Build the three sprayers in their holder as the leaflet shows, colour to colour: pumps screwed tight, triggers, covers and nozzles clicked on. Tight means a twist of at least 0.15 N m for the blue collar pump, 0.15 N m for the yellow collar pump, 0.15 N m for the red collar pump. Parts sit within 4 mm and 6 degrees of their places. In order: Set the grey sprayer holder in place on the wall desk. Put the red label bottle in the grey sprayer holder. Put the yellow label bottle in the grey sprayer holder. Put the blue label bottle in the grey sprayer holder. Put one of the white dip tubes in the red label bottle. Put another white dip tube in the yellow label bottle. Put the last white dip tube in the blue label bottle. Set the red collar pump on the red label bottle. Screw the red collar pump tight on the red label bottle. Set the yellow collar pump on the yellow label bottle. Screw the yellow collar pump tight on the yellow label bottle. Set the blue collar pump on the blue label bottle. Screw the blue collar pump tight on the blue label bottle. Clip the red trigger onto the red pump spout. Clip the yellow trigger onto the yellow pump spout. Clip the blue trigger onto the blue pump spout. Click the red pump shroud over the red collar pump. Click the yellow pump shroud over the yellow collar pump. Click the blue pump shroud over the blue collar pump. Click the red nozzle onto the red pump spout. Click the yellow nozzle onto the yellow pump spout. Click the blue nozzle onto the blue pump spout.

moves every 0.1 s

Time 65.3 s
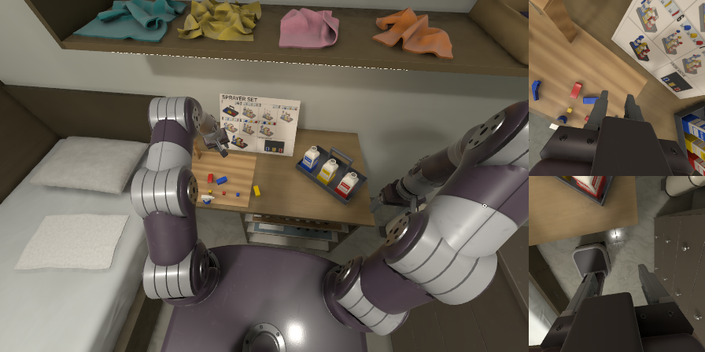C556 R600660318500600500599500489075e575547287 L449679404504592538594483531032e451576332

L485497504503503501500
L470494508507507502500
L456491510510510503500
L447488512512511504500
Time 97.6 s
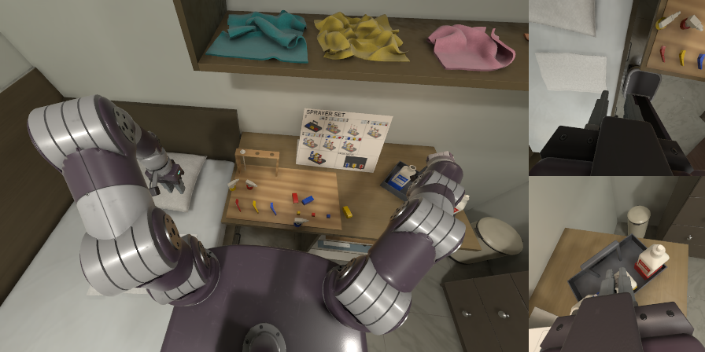C556 R687678364568570520528501404010e602611307 L420661336500600499599500490030e440552295

hold
R500500498
R501502498499500501500
R501505498
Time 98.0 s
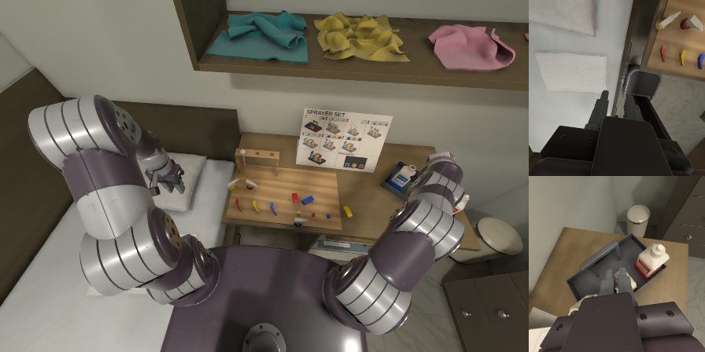C556 R687679364568571520528500404010e603612308 L420661337500600499599500490030e440552295

R500506499
R499505499
R498505499
hold
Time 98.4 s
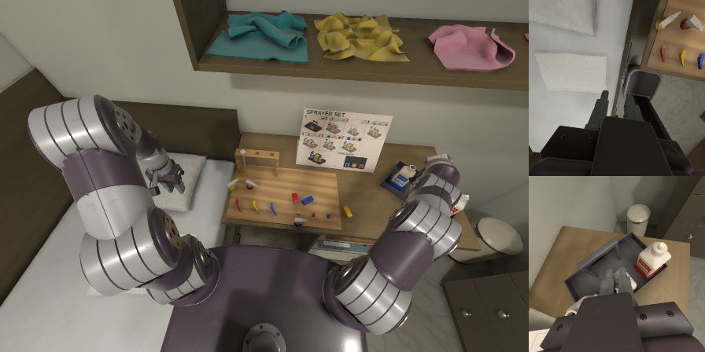C556 R688682364568571520528500404010e603615308 L420661337500600499599500490030e440552295

hold
hold
R499502499500500500520
hold
hold
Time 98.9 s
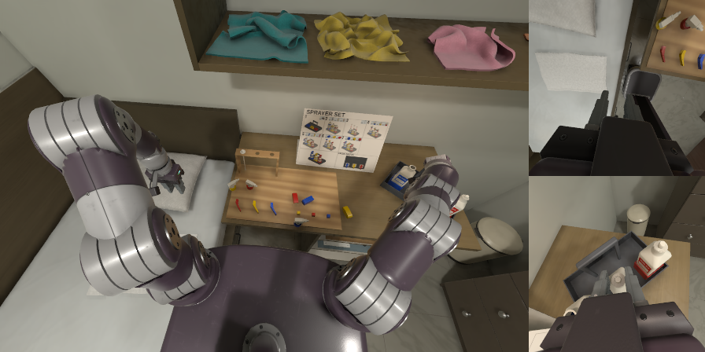C556 R687683364568571519528500404030e603615308 L420661337500600499599500490030e440552295

hold
R499496498
R499489499
R498482500500499500500
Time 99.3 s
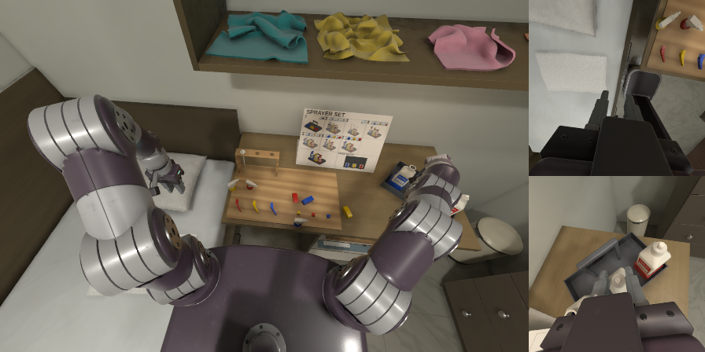C556 R687681364568571520528500404030e602614308 L420661337500600499599500490030e440552295

R489480501498497502500
R478483502496494504500
R462485505493489505500
R447488508491486506500
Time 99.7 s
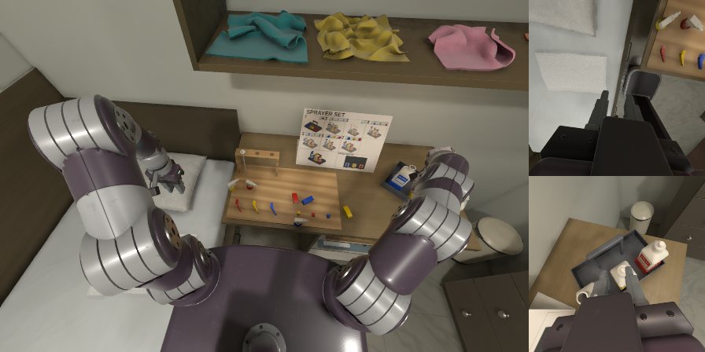C556 R678674365563575522537496407030e599601308 L419661337500600499599500490030e440552295

R437491509490484508500
R433493510490482509500
R433495510491481508500
R433496510493481508500
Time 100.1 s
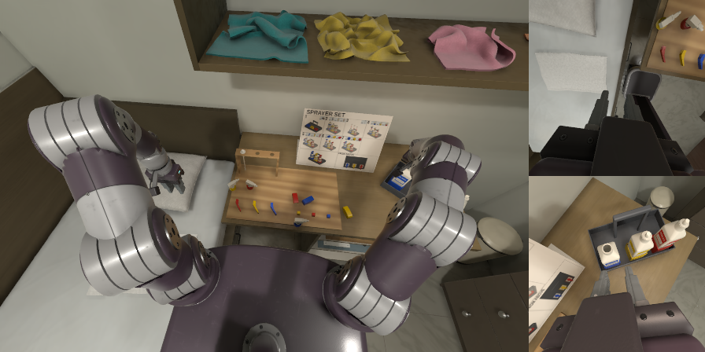C556 R650671370548584525561489421030e588585309 L420661337500600499599500490030e440552295

R433497510493480508500
R433497510493480508500
R433497511495480508500
R432498511496480508500
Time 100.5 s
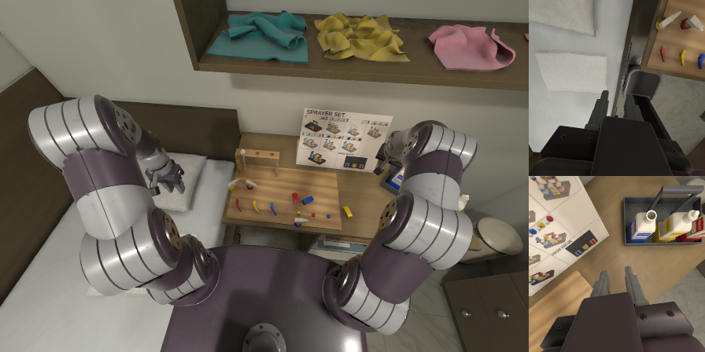C556 R621670374531591529582490444030e578575310 L420661337500600499599500490030e440552295

R432498510497479508500
R433498510498479507500
R433499510499479507500
R433499511499478507500
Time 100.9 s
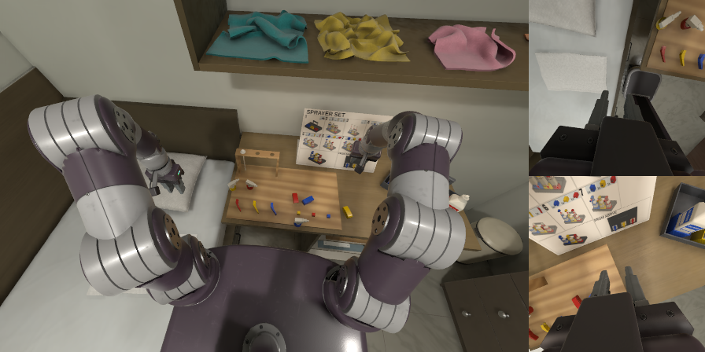C556 R592669379513594533596496472030e568570311 L420661337500600499599500490030e440552295

R433499511500478507500
R433499511502479507500
R433499511503479506500
R433499511504478506500
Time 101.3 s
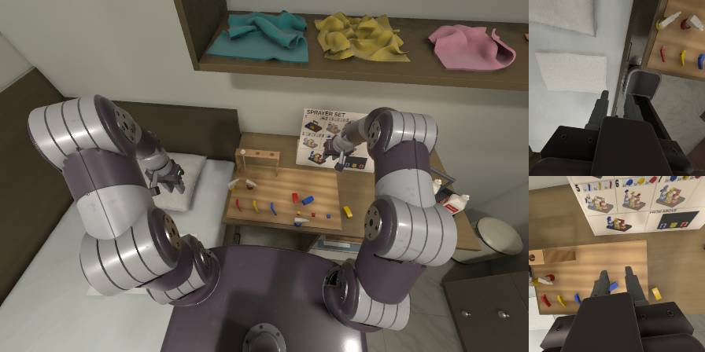C556 R563670384494594535600505504030e558570313 L420661337500600499599500490030e440552295

R433499511505479506500
R433500511506479506500
R433500511507479506500
R433500511508480506500
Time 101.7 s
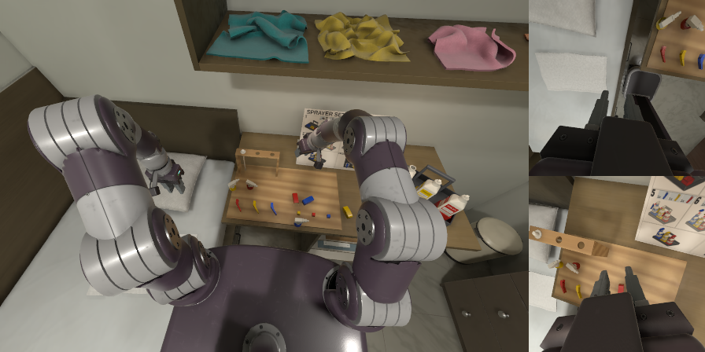C556 R534670389476589537593510536030e549574314 L420661337500600499599500490030e441552295

R434500511509480506500
R434501511510480505500
R434501512511481505500
R435502512512481506500
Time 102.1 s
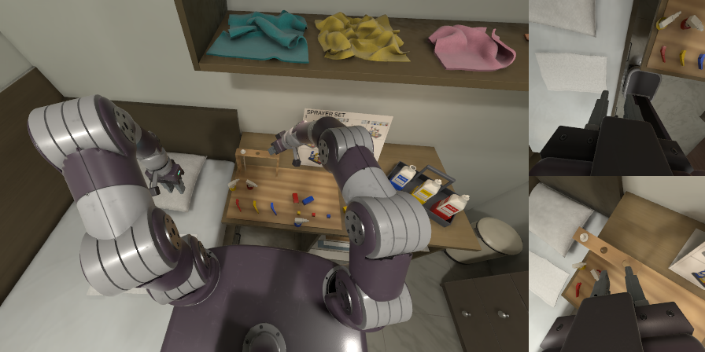C556 R504671394459582540578509562030e539583316 L420661337500600499599500490030e441552295

R437504512512482505500
R442506511512484505500
R457506509510488504500
R475505506507493503500
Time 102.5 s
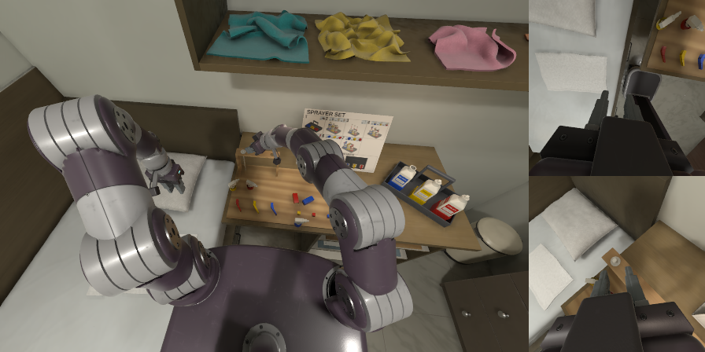C556 R481673399445573540561502580030e530596319 L420661336500600499599500490030e441552295

R488503503
R496502501
R499500500
hold
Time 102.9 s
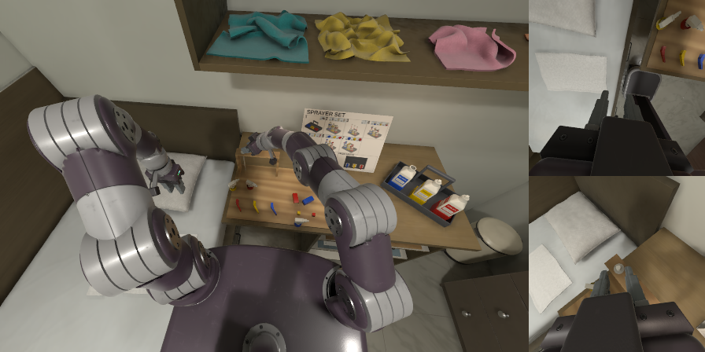C556 R477675400443571541559501581030e529600319 L420661336500600499599500490030e441552295

hold
hold
R501499499
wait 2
R501499499
hold
R503499499
hold
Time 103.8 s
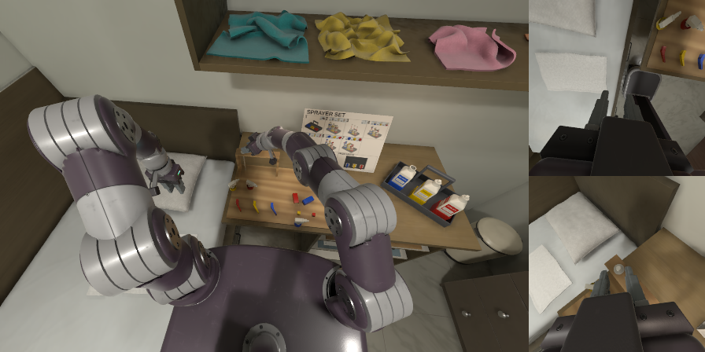C556 R477675401443571541559501581030e529600319 L420661336500600499599500490030e441552295

hold
R501499499
hold
R500500499
R496505502501499500500
R491511506
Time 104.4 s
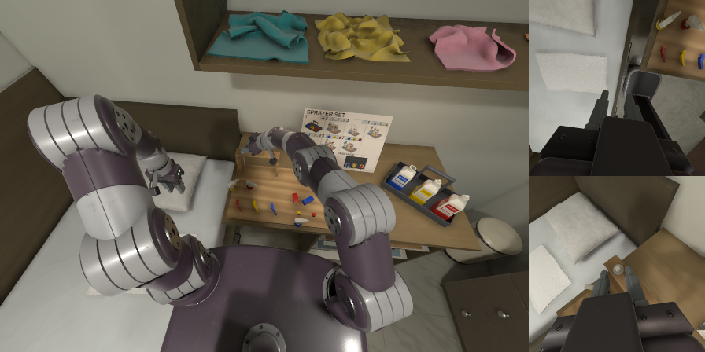C556 R476676401442571541558500581030e529602320 L420661337500600499599500490030e441552295

R489514508
R489514508
R492509505
R495504502
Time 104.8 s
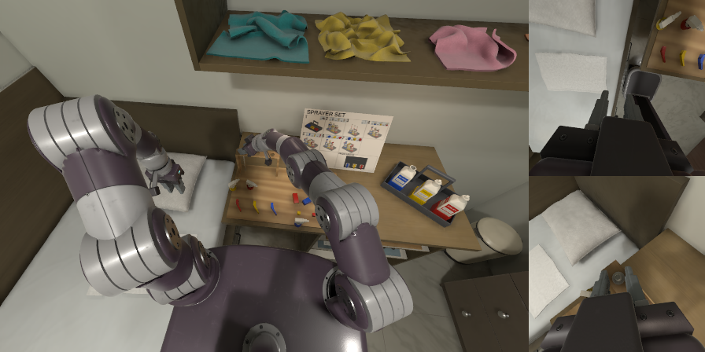C556 R472682404442571541558500582030e526609323 L420661336500600499599500490030e441552295

R498501500
hold
hold
R501499499500500500470
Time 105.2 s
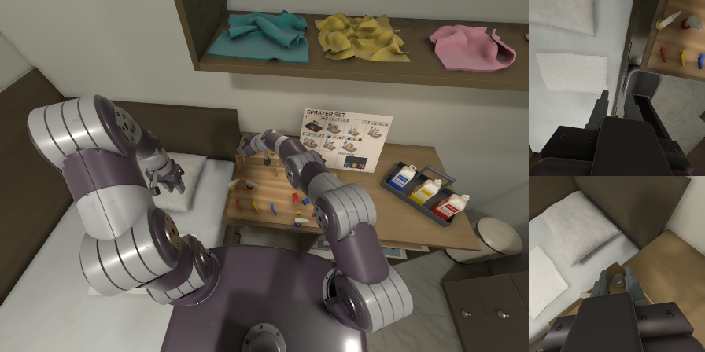C556 R471683405442571541558500582030e525610323 L420661336500600499599500490030e441552295

hold
R501499499
hold
R501497499
R501487499
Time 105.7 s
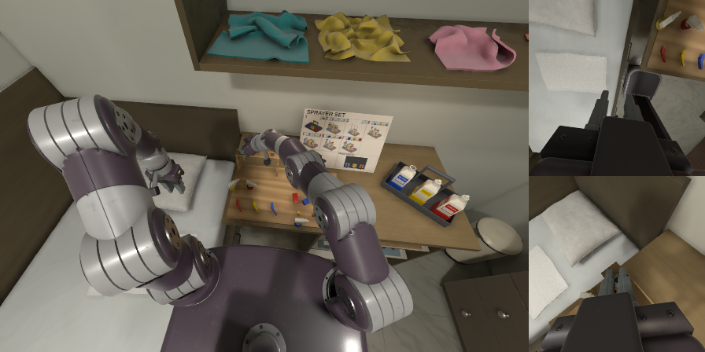C556 R471682405442571541558500582011e525610324 L420661336500600499599500490030e441552295

R501474499
R501461499
R501452498
R500448498
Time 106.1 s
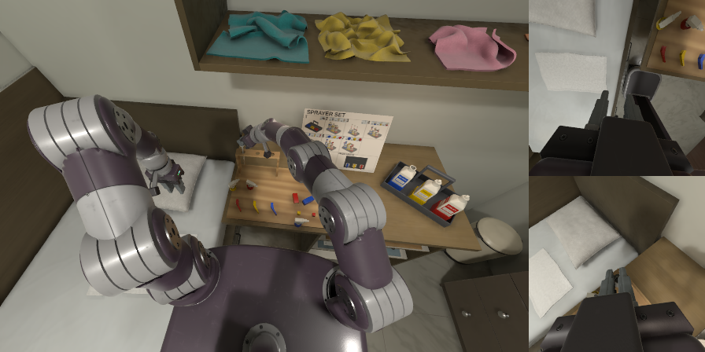C556 R471667405442570541558500581011e526598322 L420661336500600499599500490030e441552295

R500448499
R500450499
R501453499
R502467496
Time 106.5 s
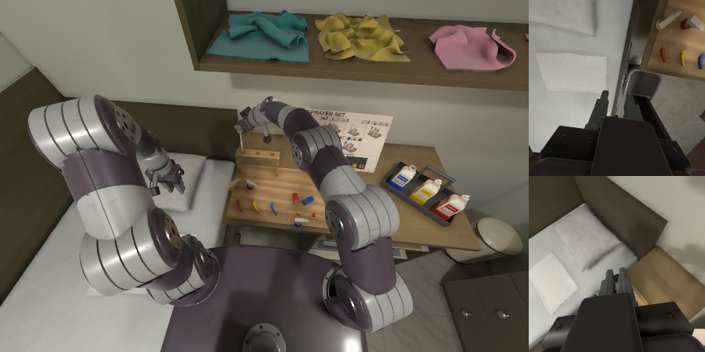C556 R471648405442571541558500581011e527584319 L420661336500600499599500490030e441552295

R504483491498500499500
R512498481494501498500
R522507471490502497500
R533510467489503497500
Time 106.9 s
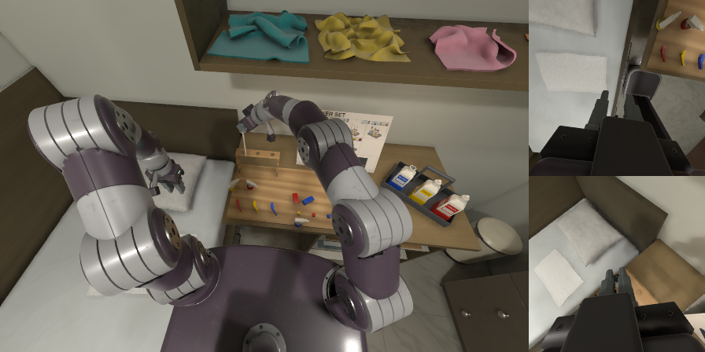C556 R476643398445575536560505580011e529577315 L420661336500600499599500490030e441552295

R540510467489504496500
R545509470489506496500
R547508473489507497500
R548507476490508498500
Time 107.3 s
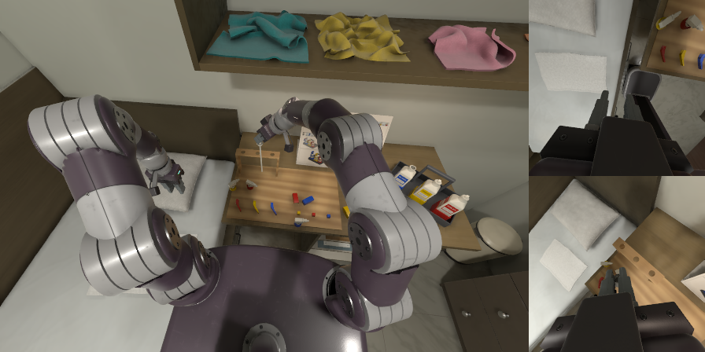C556 R495648385451582529567514573011e537568309 L420661337500600499599500490030e441552295

R548506478491509498500
R549505479491510498500
R550504480492510499500
R551503483494511499500
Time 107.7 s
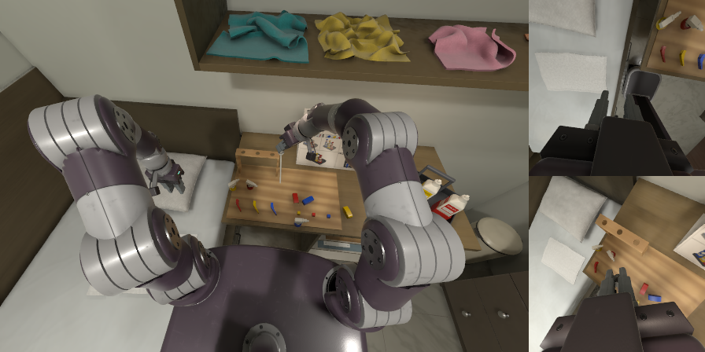C556 R516650377457586525577521560011e546563304 L420661337500600499599500490030e441552295

R551503485494511499500
R551502488495512500500
R552501490496513500500
R552501491497513500500
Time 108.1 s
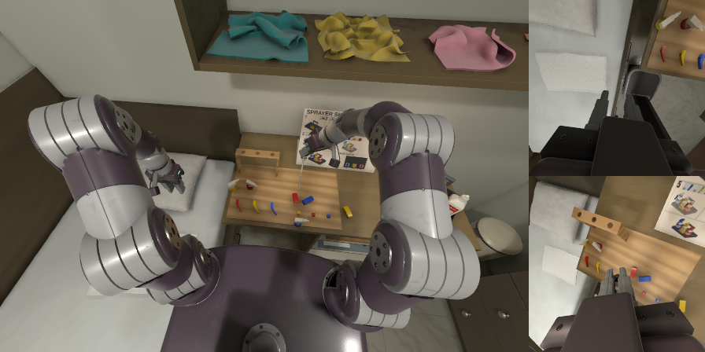C556 R538651372461588527586525544011e555561301 L420661337500600499599500490030e441552295

R552501492497513500500
R553500494498513499500
R553500496499513499500
R553500497500513499500
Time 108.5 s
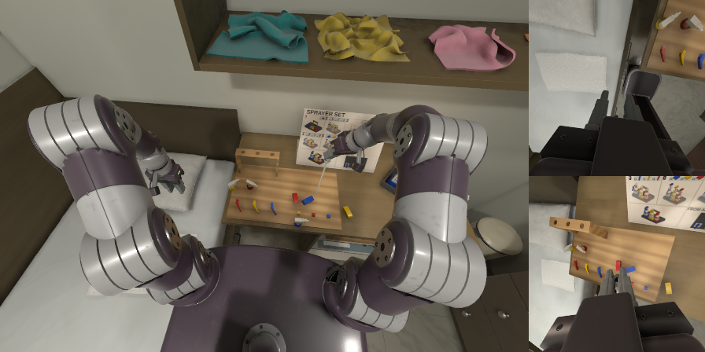C556 R558651370465589530592526528011e564560298 L420661337500600499599500490030e440552295

R553500498501513499500
R554499499501512499500
R554499500502512499500
R554499501503512498500
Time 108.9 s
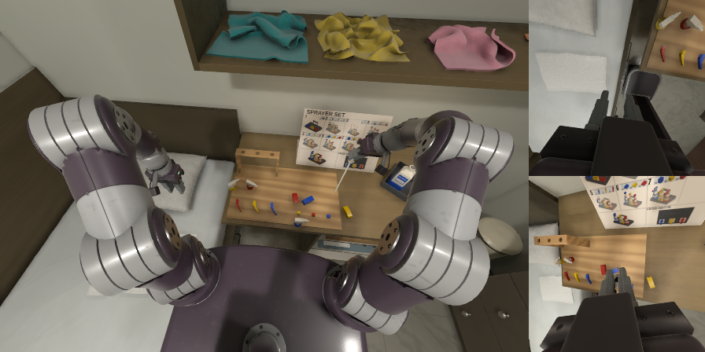C556 R581651370472588537596526510011e573562297 L420661337500600499599500490030e440552295

R553498501503511497500
R554497501503510497500
R554497502504510497500
R554497504505509496500
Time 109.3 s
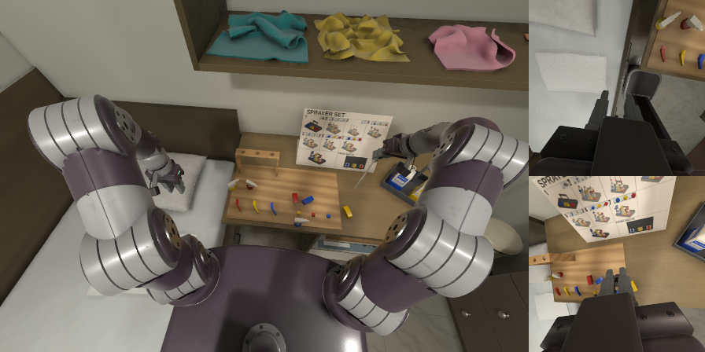C556 R605651370481587545597524496011e582565297 L420661337500600499599500490030e440552295

R554497504505509495500
R553496504505509495500
R553495504505508495500
R554493506506507494500
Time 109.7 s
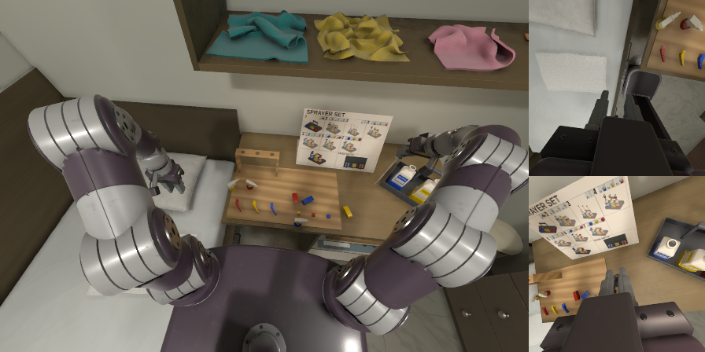C556 R628649373492585552597519485011e591571298 L420661337500600499599500490030e440552295

R554492507507506493500
R553491509507506492500
R552490511508506491500
R548488515509504490500
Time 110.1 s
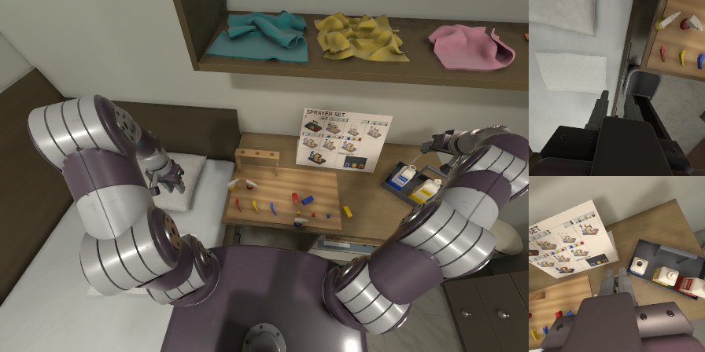C556 R654646377506579561597510477011e600580299 L420661337500600499599500490030e440552295

R542487518509503489500
R528489516507502491500
R515493511505501494500
R506496506503500497500
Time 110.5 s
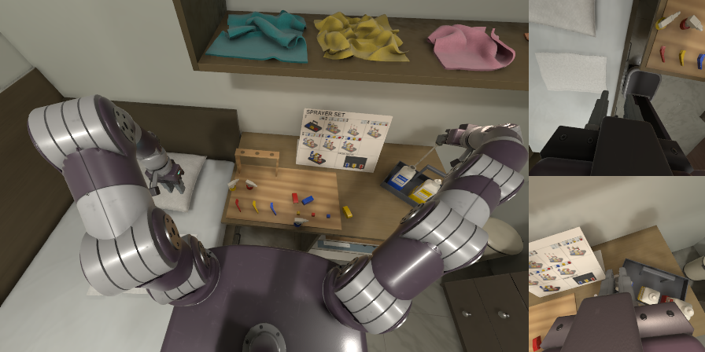C556 R667642384517571568597501476011e605588301 L419661337500600499599500490030e440552295

hold
R499499499
hold
hold
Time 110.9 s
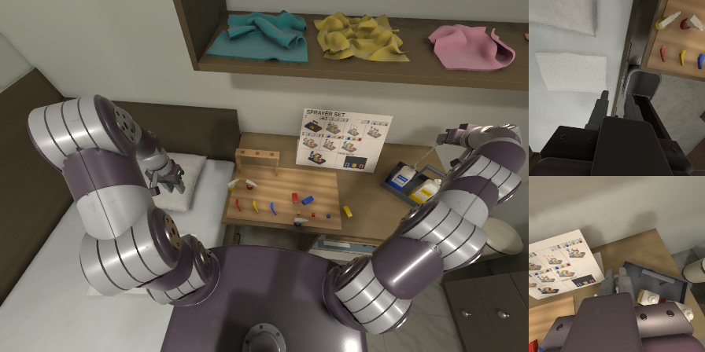C556 R667642385517571569597500476011e605589301 L420661337500600499599500490030e440552295

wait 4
R498498499
R497498499
hold
hold
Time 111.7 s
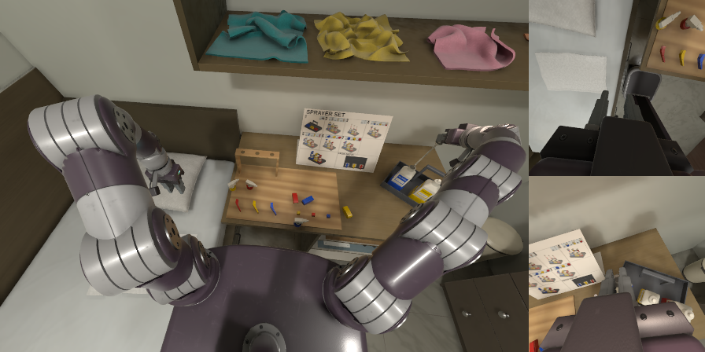C556 R667642385517571569597500476011e605588301 L420661337500600499599500490030e440552295

hold
R498500497
R497503496
R497507497500500499500
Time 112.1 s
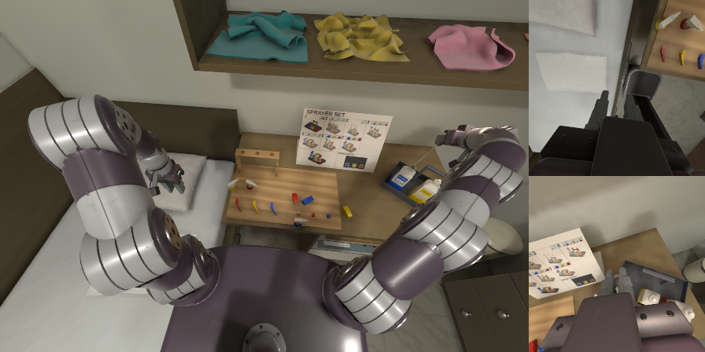C556 R666643384517570569597500476011e605588301 L420661337500600499599500490030e440552295

R498513498
R499522499
R499532499
R499539499500501500500
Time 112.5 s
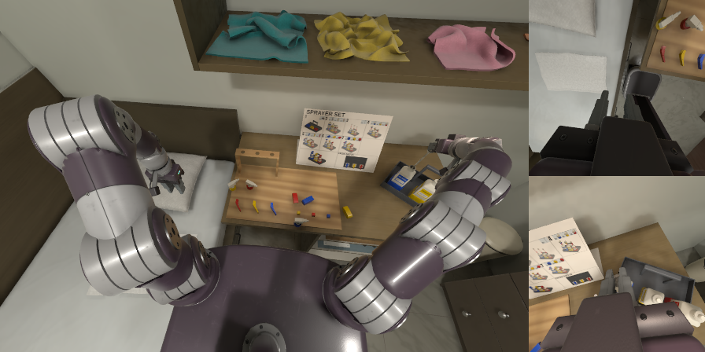C556 R666655384517571569597500476011e605593302 L420661337500600499599500490030e440552295

R500541499
R499541498
R499538498
R499529499
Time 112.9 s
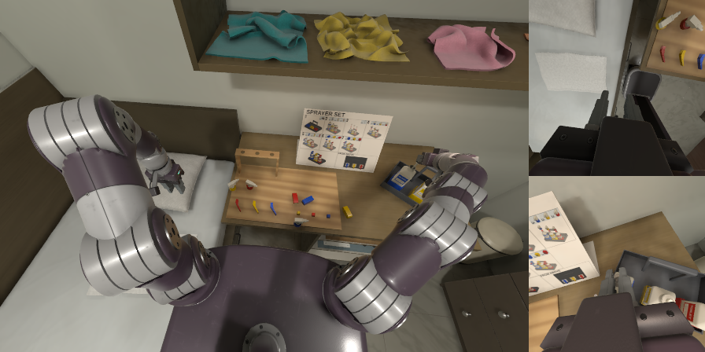C556 R666673384517571568597500475011e607606303 L420661337500600499599500490030e440552295

R499519499
R499509499
R499503499
hold
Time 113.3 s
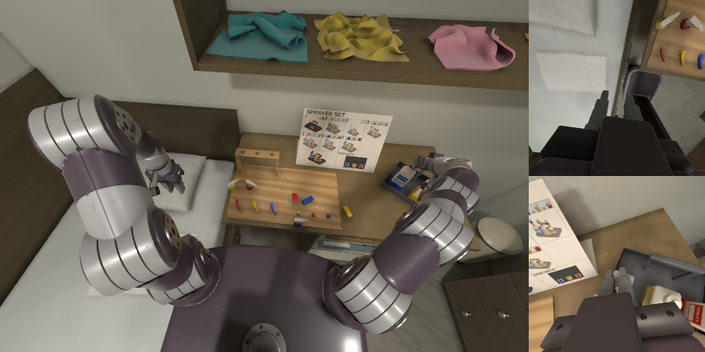C556 R666677384518571569597500475011e607611303 L420661337500600499599500490030e440552295

hold
hold
R499502499
R499505499
R499506499
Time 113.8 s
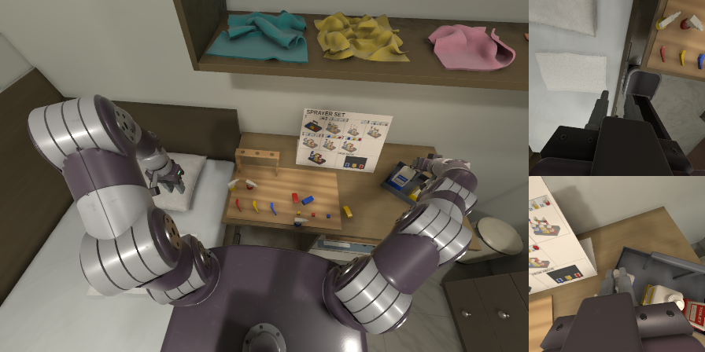C556 R666679384518571569597500475011e607612303 L420661337500600499599500490030e440552295

R499506499
R499506499
R499504499
R499502499
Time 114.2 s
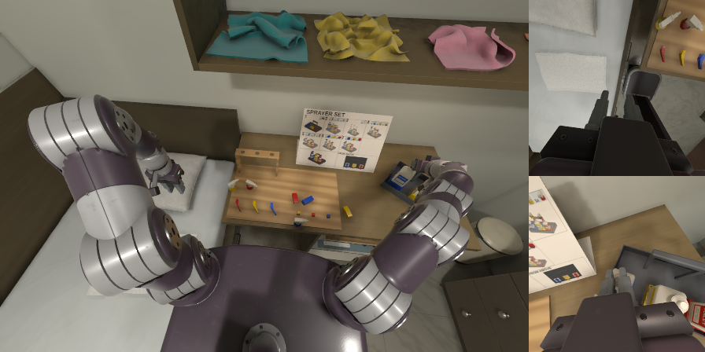C556 R666682384518571569597500475011e607614303 L420661337500600499599500490030e440552295

hold
hold
R499500499500500500520
hold
hold
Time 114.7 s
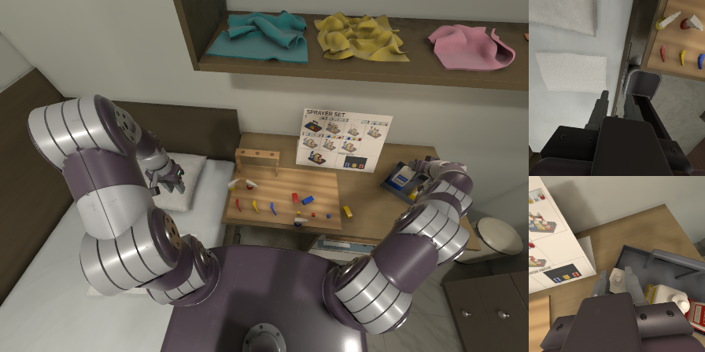C556 R666682384518571569597500475030e607615303 L420661337500600499599500490030e440552295

hold
R499492499 L504503502500497500510
R499483499 L513509509500492500500
R496478496498499501500 L523515516500487500500
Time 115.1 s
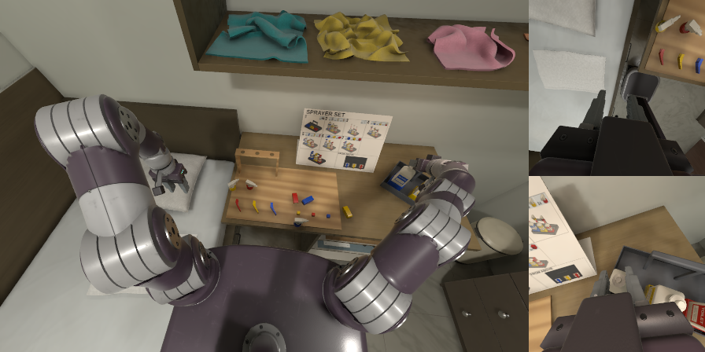C556 R666679384518570569597500475031e607612303 L422663339500600499600500495040e441553298

R491477491495499501500 L531520522500483500500
R481480481492499501500 L536521525501481500500
R469482470489498502500 L537521525501480500500
R460484462486497502500 L537521525501479499500
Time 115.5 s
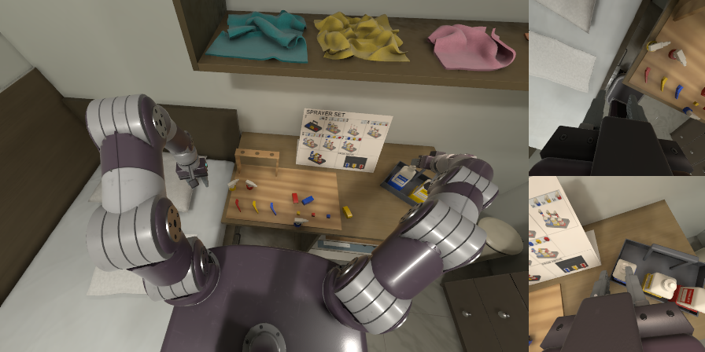C556 R658671376516578561597499477031e602595300 L438672349499600498597501523040e446560308

R455487457485497502500 L537521526502479499500
R453491455485497503500 L537521526502480500500
R453493455484497504500 L538521526501480500500
R453494455484497504500 L539521526501480499500
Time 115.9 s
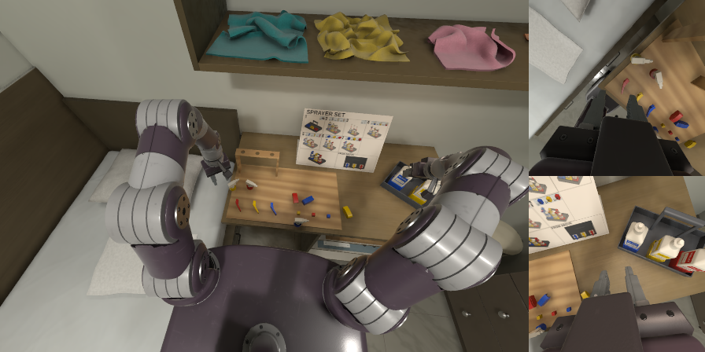C556 R639667357512589544598497481031e592574294 L455682361499600499585502552040e455569320

R453495455484497504500 L538522526501480499500
R453495454484497504500 L537524526502480499500
R452494454484497504500 L536526525502479499500
R453494454484497504500 L532526523501481499500
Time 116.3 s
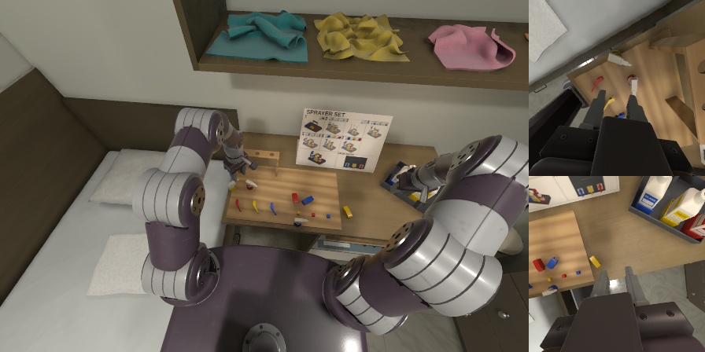C556 R619665337507597523599497485031e581561288 L471693373499600499565501576040e465582329

R453493454485497505500 L526526518501483500500
R458493458486498505500 L518523512502487500500
R467493466488498503500 L509518506502491499500
R477494477492498502500 L503512503501495499500
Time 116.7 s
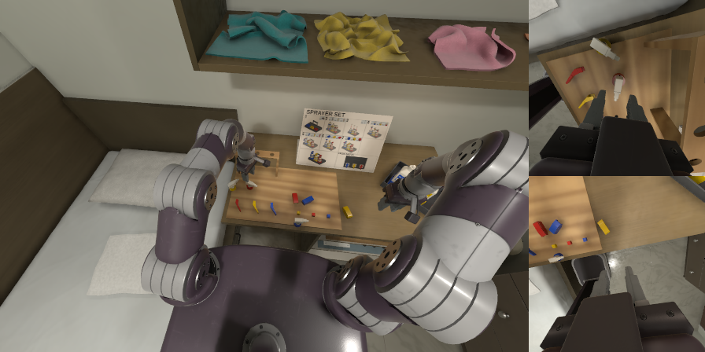C556 R602662320502600504599499489031e571554282 L479703379499600499548501588040e470594333

R487497488495499502500 L501506500
R495499495 L500502500
hold
R499499498
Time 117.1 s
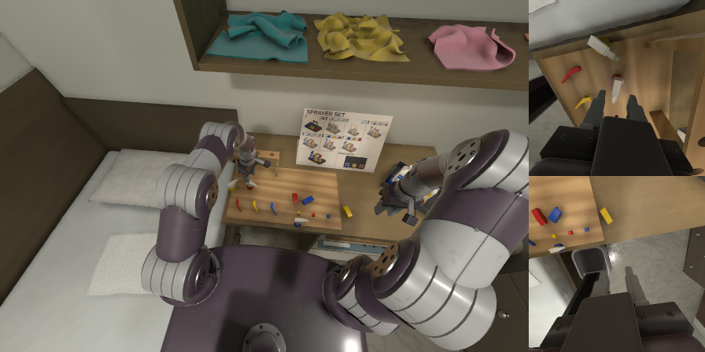C556 R599662317500600500599500490031e570553281 L480705379500600500547501588040e470596334

hold
hold
hold
hold
hold
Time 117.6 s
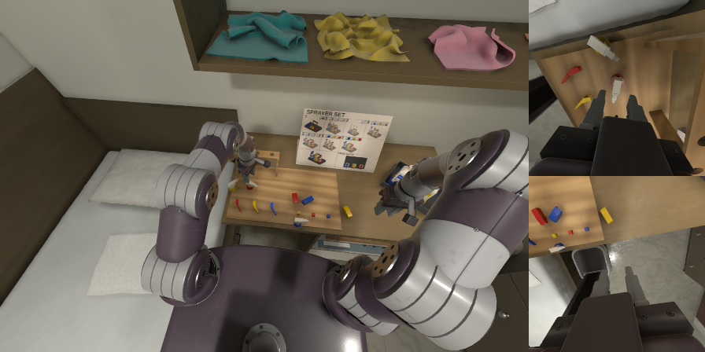C556 R599662317500600500599500490031e570553281 L480705379500600500547500588040e470596334

hold
R500499499 L499500499
hold
L499499499
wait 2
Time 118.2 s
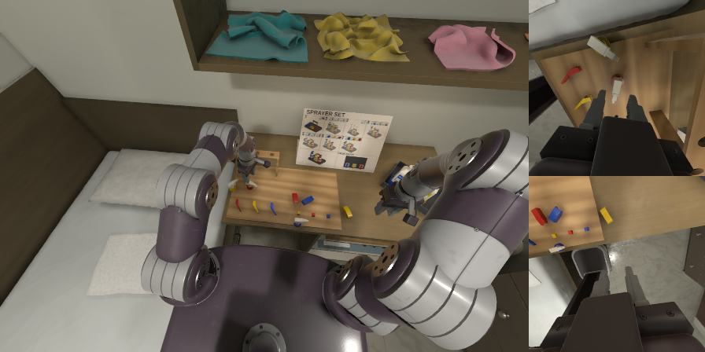C556 R599662317500600500599500490031e570553281 L479705379500600500547500588040e470596334

L498506499
L498513500
L498519500501500500500
L498522500
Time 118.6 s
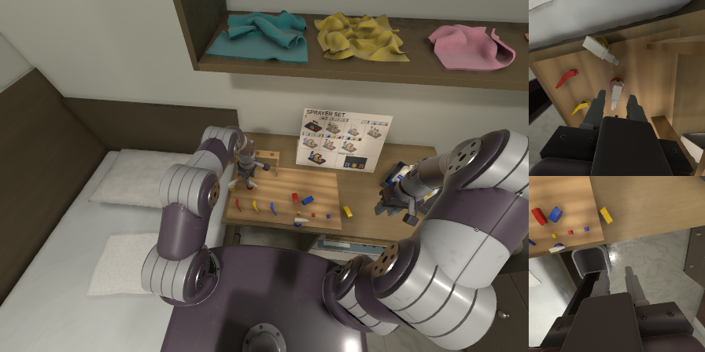C556 R599661317500600500599500490031e570553281 L479712379500600500547500588040e470600335

L499520499
L499515500
L499509499
L500504499
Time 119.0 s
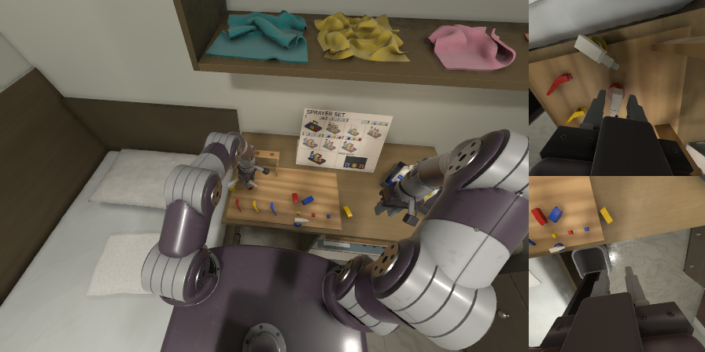C556 R599662317500600500599500490031e570553281 L479718380500600500547500588040e470607336

L500501499
hold
hold
L499499499500500499460
hold
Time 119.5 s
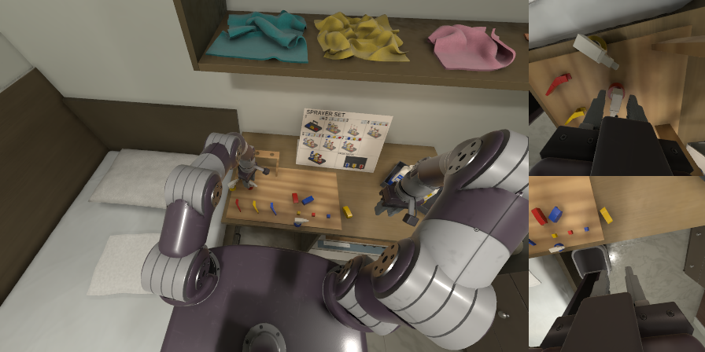C556 R599662317500600500599500490031e570553281 L479719380500600500547500588032e470607336

L499499499500500500500
hold
L500497499
L500486499
